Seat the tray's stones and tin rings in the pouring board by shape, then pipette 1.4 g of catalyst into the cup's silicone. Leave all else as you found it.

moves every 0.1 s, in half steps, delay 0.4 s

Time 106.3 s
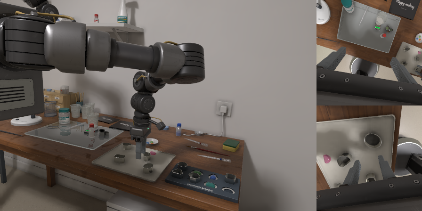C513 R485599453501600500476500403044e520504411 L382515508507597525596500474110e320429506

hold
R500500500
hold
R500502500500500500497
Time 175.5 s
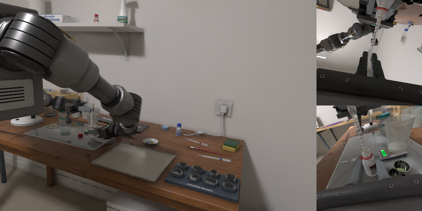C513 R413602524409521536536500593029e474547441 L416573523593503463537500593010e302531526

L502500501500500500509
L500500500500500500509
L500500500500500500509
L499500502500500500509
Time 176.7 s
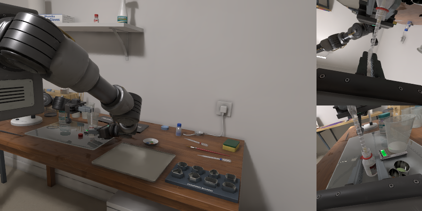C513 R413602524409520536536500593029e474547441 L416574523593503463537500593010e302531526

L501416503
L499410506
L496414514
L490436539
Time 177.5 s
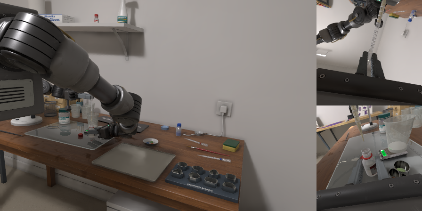C513 R413602524409520536536500593029e474547441 L416554524593503464536500593010e296520528

L480520579
L487534555
L495542527
L500530507
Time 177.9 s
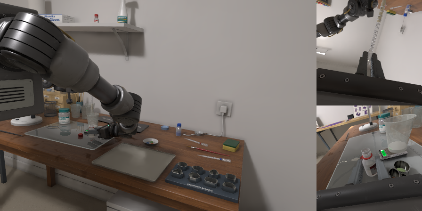C513 R413602524409521536536500593029e474547441 L412549537593503463537500593010e296518528

L500514500
hold
hold
hold
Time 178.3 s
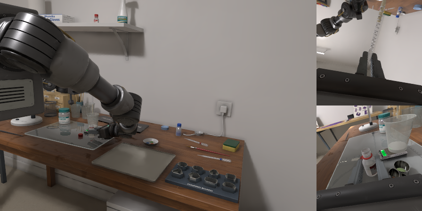C513 R413602524409521536536500593029e474547441 L409555549593502463537500593010e301523528

L500500500500500500504
hold
hold
L500500500500500500504
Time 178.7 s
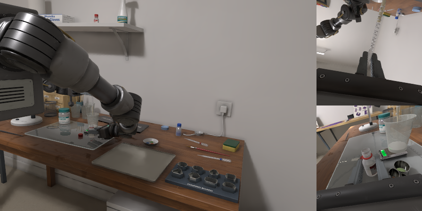C513 R413602524409521536536500593029e474547441 L409556549593502463537500593010e301523528

hold
hold
hold
hold
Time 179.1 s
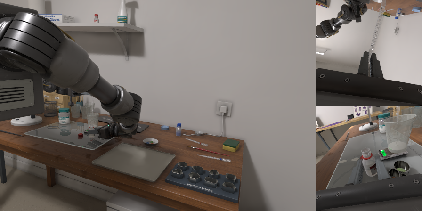C513 R413602524409521536536500593029e474547441 L409556549593502463537500593006e301523528

hold
hold
hold
hold
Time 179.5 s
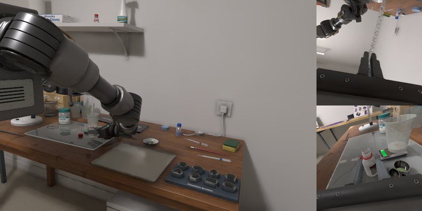C513 R413602524409520536536500593029e474547441 L409556549593502463537500593005e301523528

hold
hold
hold
hold
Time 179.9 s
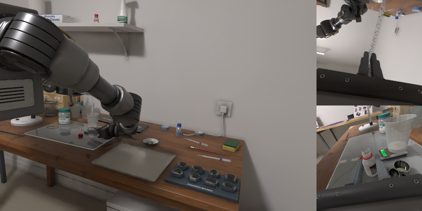C513 R413602524409520536536500593029e474547441 L409556549593502463537500593005e301523528

hold
L504476490
L508454475
L517454442
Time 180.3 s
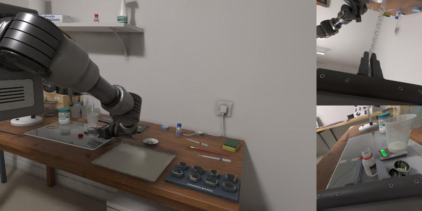C513 R413602524409520536536500593029e474547441 L409556549593502463537500593005e301523528

L524478411e478472501
L528496393e488486500
L528506393e494498499
L520526418
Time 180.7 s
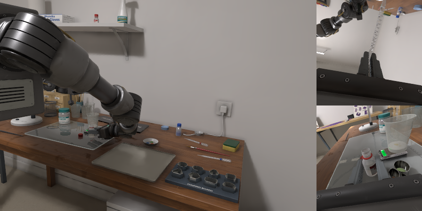C513 R413602524409520536536500593029e474547441 L410551546593502464536500593005e298519528

L511542451
L504536482
L502518497
hold
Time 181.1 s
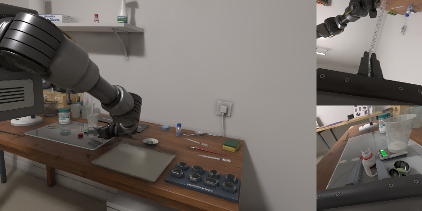C513 R413602524409520536536500593029e474547441 L415550527593502464536500593005e296518528

hold
hold
L500518500
L499536502
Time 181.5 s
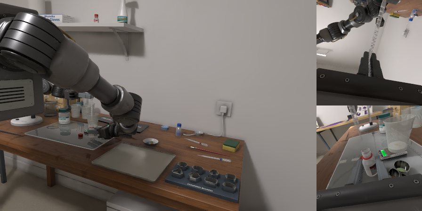C513 R413602524409521536536500593029e474547441 L416555523593502463537500593005e297521528

L499552502
L501552503
L500554500
L500552500
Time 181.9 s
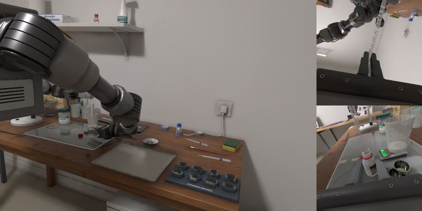C513 R413602524409521536536500593029e474547441 L416557523593503463537500593005e298522528

L500548500
L502540501
L502522501
L500510500
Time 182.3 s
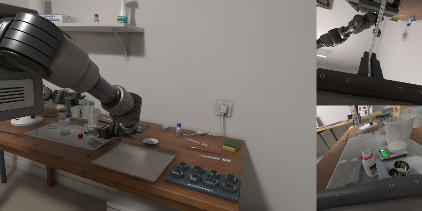C513 R413602524409521536536500593029e474547441 L416567523593502463537500593005e300528526

hold
hold
L500500500500500500509
hold
